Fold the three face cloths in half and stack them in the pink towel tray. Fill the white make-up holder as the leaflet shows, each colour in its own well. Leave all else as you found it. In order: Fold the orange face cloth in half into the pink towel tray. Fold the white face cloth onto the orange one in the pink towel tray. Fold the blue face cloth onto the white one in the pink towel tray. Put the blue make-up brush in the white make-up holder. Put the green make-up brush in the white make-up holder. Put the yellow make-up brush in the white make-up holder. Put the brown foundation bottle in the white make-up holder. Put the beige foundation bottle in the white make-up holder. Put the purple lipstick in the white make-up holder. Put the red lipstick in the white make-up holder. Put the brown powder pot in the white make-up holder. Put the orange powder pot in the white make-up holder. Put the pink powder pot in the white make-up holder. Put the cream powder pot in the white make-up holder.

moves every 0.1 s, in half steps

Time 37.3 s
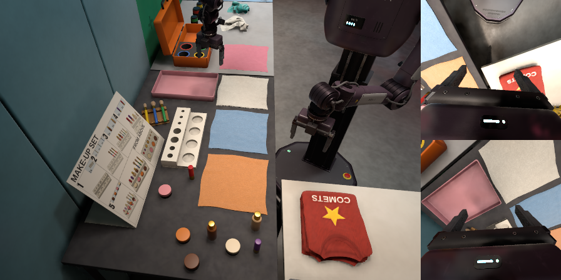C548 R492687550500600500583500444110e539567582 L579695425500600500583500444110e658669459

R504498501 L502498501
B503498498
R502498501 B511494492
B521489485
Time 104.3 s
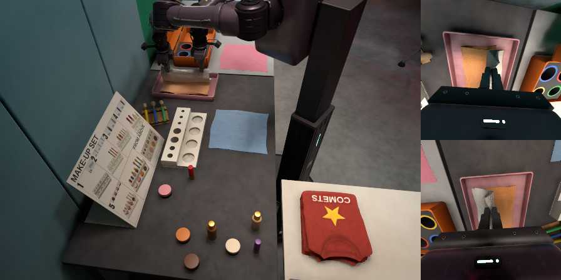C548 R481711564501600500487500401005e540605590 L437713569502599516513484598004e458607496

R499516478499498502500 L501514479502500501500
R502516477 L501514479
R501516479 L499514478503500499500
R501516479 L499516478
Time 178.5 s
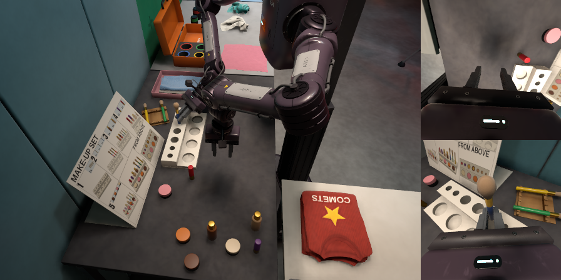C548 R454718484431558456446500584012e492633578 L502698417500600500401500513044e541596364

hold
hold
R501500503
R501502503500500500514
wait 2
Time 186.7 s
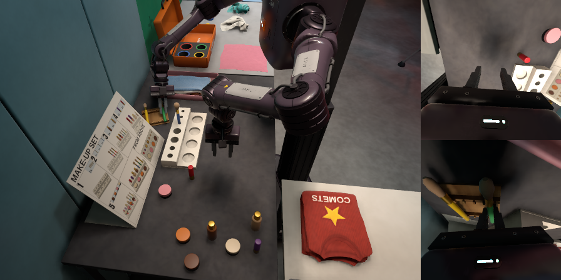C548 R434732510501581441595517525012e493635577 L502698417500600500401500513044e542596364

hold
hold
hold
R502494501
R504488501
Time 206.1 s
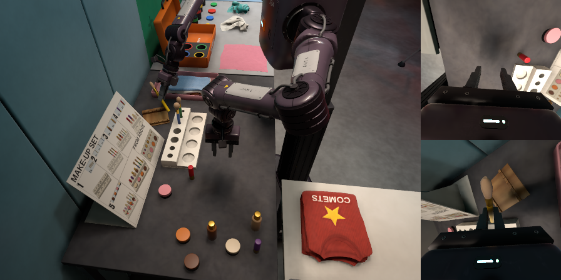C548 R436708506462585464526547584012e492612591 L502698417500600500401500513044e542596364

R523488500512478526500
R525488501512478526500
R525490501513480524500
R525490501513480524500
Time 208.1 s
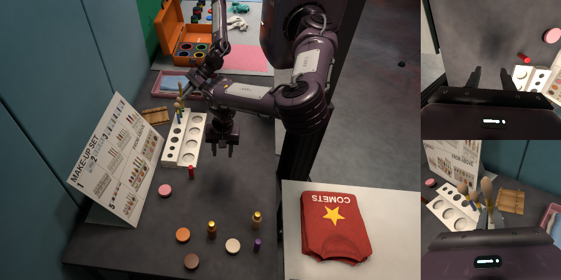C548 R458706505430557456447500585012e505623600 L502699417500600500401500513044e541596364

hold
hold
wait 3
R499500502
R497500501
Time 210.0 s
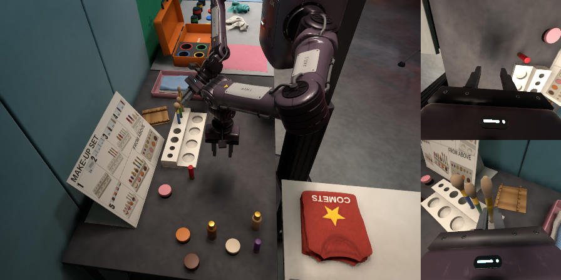C548 R457711504430557456447500585011e503626597 L502698417500600500401500513044e541596364

hold
hold
R502504501
R502512501
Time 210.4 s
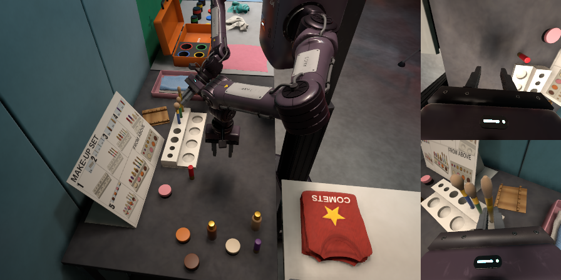C548 R457712504430557456447500585011e503627597 L502698417500600500401500513044e541596364

R502516501500500500497
R502516501500500500497
R502516501
R502516501500500500505
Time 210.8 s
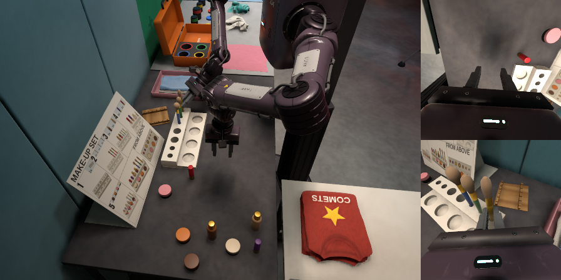C548 R457716504430557456447500585011e503629596 L502698417500600500401500513044e541596364

R502512501
R501508503
R502506501
R502506501
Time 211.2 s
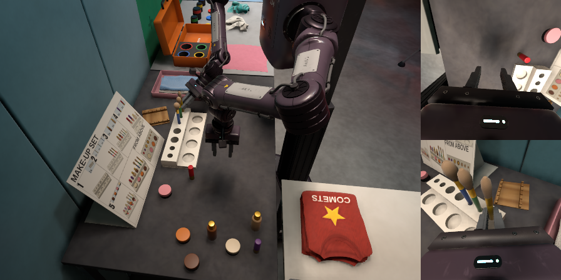C548 R457718504430557456447500585011e503630595 L502698417499600500401500513044e541596364

R502508501
hold
hold
R502504501
R502502501501500498515
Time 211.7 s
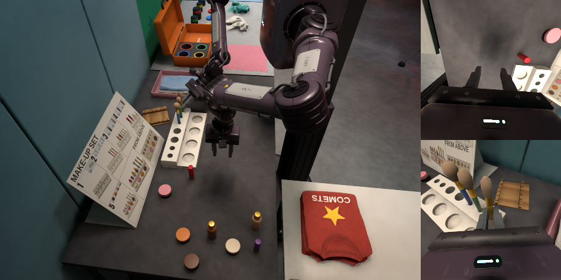C548 R457718504430556456447500585011e503630595 L502699417500600500401500513044e541596364

hold
hold
hold
hold
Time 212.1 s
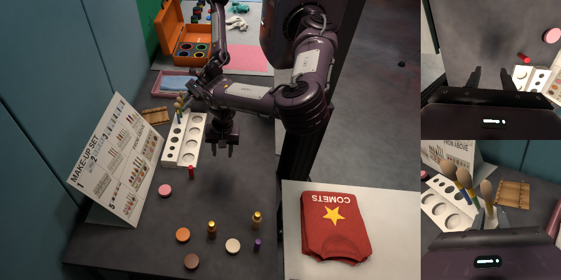C548 R457718504431557456447501585026e503630595 L502698417500600500401500513044e541596364

hold
hold
hold
hold
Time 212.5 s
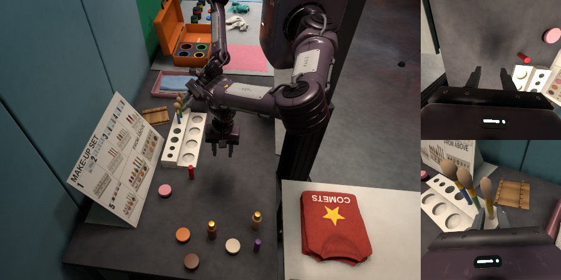C548 R457718504431557456447501585026e503630595 L502698417500600500401500513044e541596364

hold
hold
hold
hold
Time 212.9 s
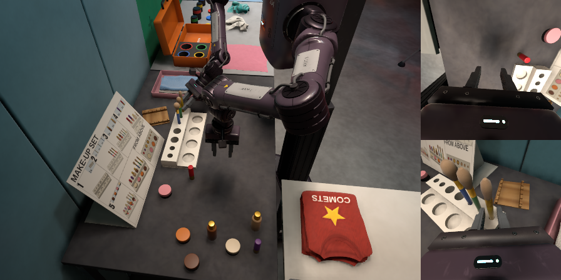C548 R457718504431557456447501585026e503630595 L502698417500600500401500513044e541596364

hold
hold
hold
R505496504 L501498498
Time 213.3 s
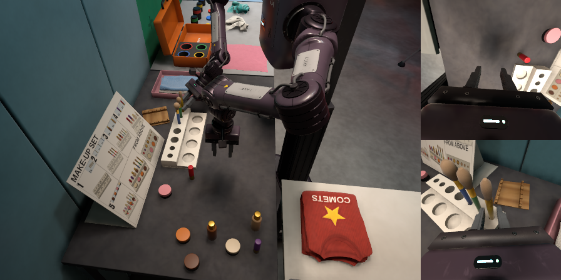C548 R457718504431557456447501585026e503630595 L502698417500600500401500513044e541596364

R509494505 L501498492
R516488510 L500498483
R522482515 L498500476
R526478516e525496526 L496500469
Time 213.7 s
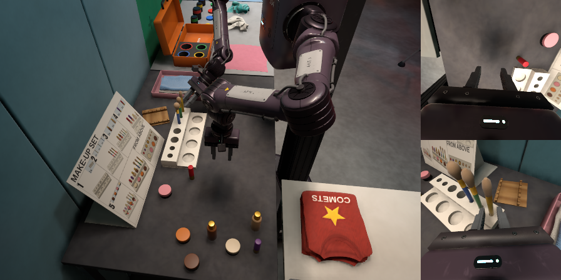C548 R461715507431557456447500585026e505629597 L501698412500600500401500513044e544596363

R531476520 L495498462500500500503
R539474527 L492500450504500499500
R547472534 L489502436511500500500
R552474538e546482538 L487502425515500499500
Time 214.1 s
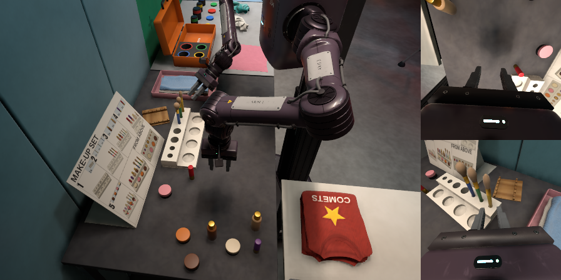C548 R470709513431557456447501585026e512626605 L498699400500600505401500513046e553597361

R555472543e551478540 L487502419518500498503
R556472546e552474538 L487504419518500498500
R556474546e559474536 L485506418518500498500
R554474550 L485506418518500498500
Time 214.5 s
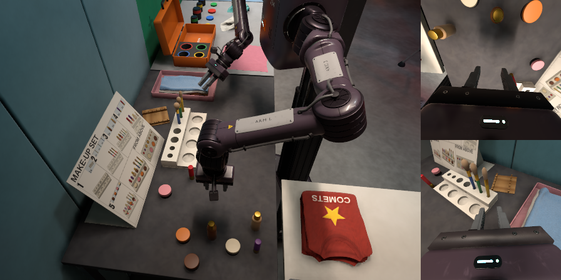C548 R482703523431557456447501585026e524620613 L495700381502598520401500513047e559598360

R555474554 L486510421518500498500
R551476559499508502500 L488514428514500497500
R545480563499518502500 L490518435511500498500
R540484566500524500500 L491522442509500499500
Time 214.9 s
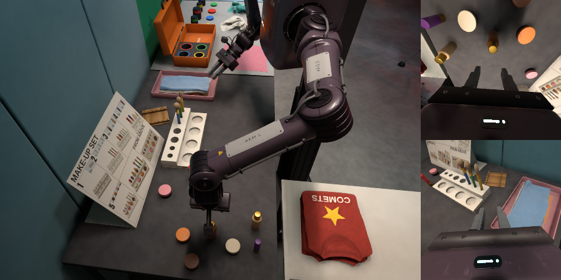C548 R493698536427557463455500589026e535612619 L492704365504595531401500513047e553599361

R538486565500524500500 L492524446509500499500
R534488559500520500500 L494522453507500498500
R528490551499516502500 L495520460506500500500
R519492537499512502500 L497512473
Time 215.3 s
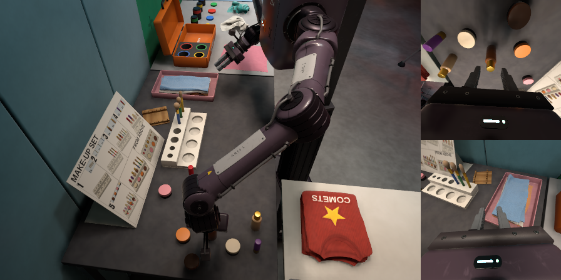C548 R499695548422557473468500595026e539608620 L490709355505593537401500513047e542602364

R513496522500508500500 L501506485502500501500e485518507
R509498512
L503500499
hold
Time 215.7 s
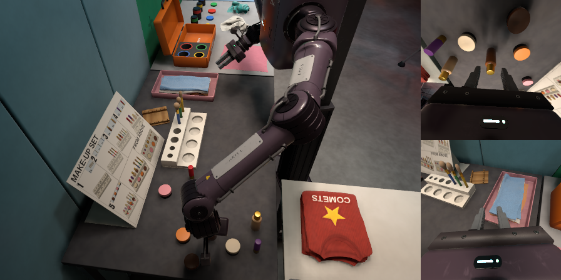C548 R501695550422557475470500595026e540608620 L490710353505593537401500513047e540604365

hold
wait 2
L503502503
L502506505
L504512508
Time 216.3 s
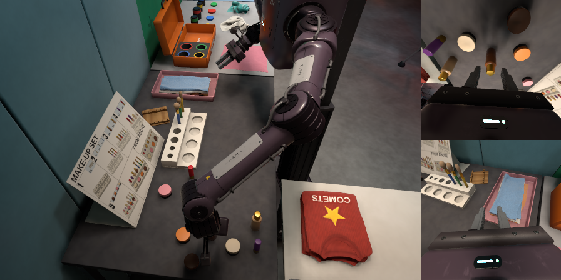C548 R501695550422557475470500595026e539608620 L490711354505593537401500513047e540604365

L503516510
L502522511
L503526514
L503528514
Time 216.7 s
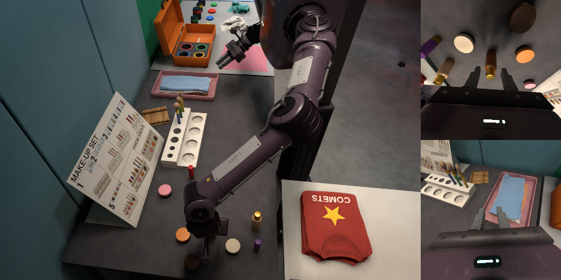C548 R500695550422557475470500595026e539608620 L491716356505593537401500513047e540607365

L503526514501500498500
L502522511
L503518510
L503516510
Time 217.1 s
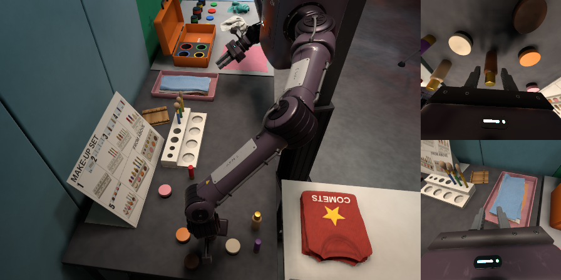C548 R500695550422557475470500595026e539608620 L491721358506593538401501513047e538609366

L504512508
L502508505
hold
L502500501
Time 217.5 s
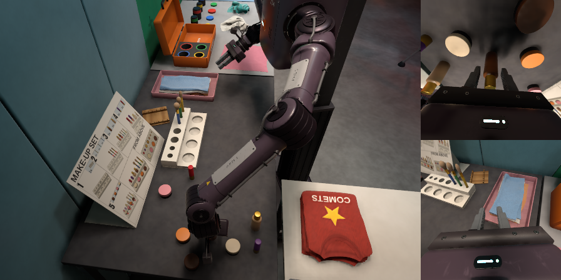C548 R500695550422557475470500595026e539608620 L491724359505593538401501513047e538611367

hold
hold
L502498501497500501496
hold
L501498503500500500500
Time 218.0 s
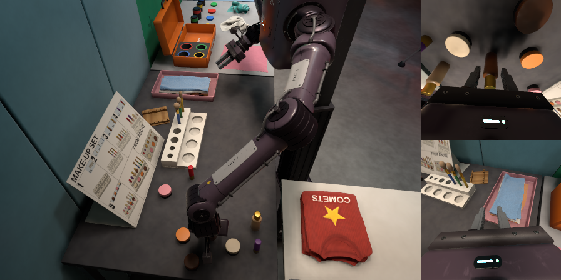C548 R500695550422557475470500595026e539608620 L491724359505593537401500513043e538610366

L501498503500500500496
L504500501500500500500
L502498501500500500496
hold
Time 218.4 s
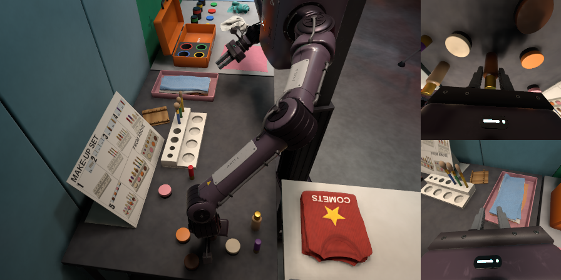C548 R500695550422557475470500595026e539608620 L491724359505593537401500513035e538611366

L502498501500500500496
hold
L504498501500500500496
hold
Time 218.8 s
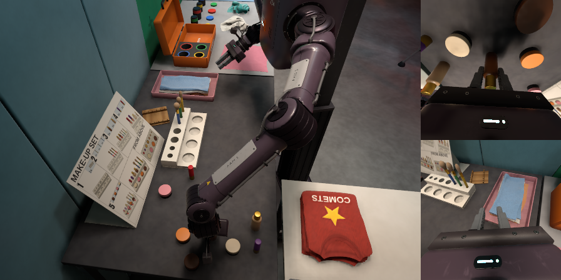C548 R500695550422557475470500595026e539608620 L491724359505593537401500513031e538611366

hold
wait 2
L501494503
L501486503
L500472500
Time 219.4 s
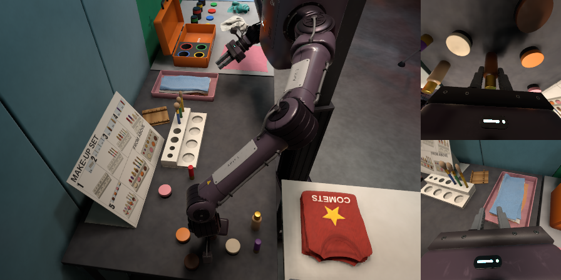C548 R500695550422557475470500595026e539608620 L491723359505593537401501513031e539610366

L502460501
L503452503
L501446503
L500442506
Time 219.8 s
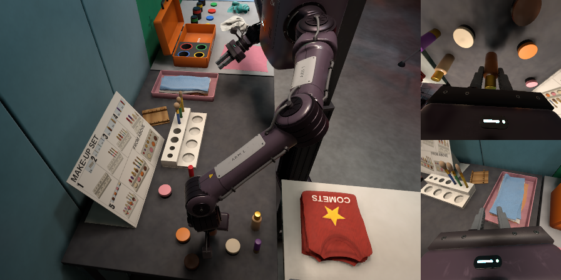C548 R501695550422557475470500595026e539608620 L491713359505593537401500513031e543605364

L498444512
L493450531
L485460552
L480476572
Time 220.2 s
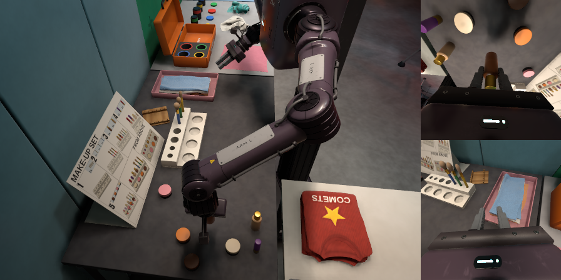C548 R501695550422557475470500595026e539608620 L489702366505593537401500513031e548601362

L478490584
L475496587e484494503
L475496587
L475496587
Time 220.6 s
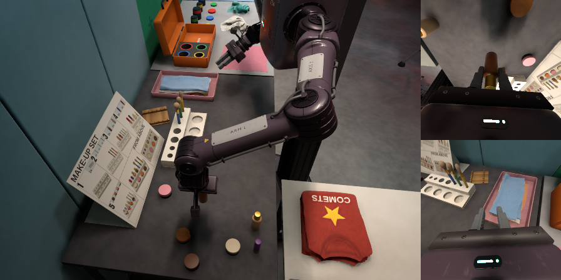C548 R500695550422557475470500595026e540608620 L483701384505593537401501513031e546600363

L477498585
L476498585
L476498585
L476498585
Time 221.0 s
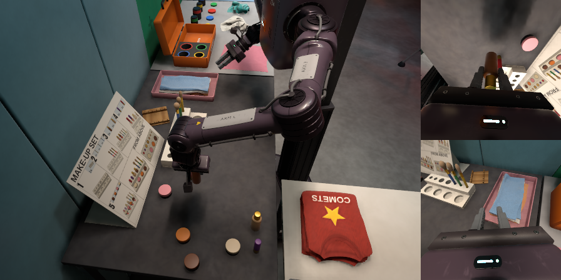C548 R500695550422557475470500595026e540608620 L477701403505593537401501513031e539602365

L477498585
L477498587
L476498585e452504525
L476500583e447502530
